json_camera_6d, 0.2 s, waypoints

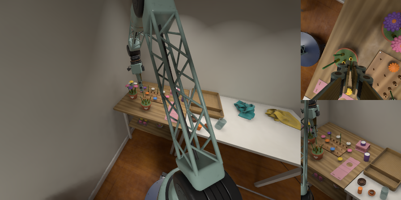R -82 -106 958, 15 85 51, 2 -52 86, 4. Base. Head -28 40. Camera 740, 0 -77 -64
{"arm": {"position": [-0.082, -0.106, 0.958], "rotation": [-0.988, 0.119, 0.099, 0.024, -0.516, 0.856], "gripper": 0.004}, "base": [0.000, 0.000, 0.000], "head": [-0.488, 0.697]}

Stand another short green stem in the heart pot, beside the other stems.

{"arm": {"position": [-0.081, -0.100, 0.962], "rotation": [-0.988, 0.118, 0.096, 0.023, -0.511, 0.859], "gripper": 0.000}, "base": [0.000, 0.000, 0.001], "head": [-0.488, 0.697]}
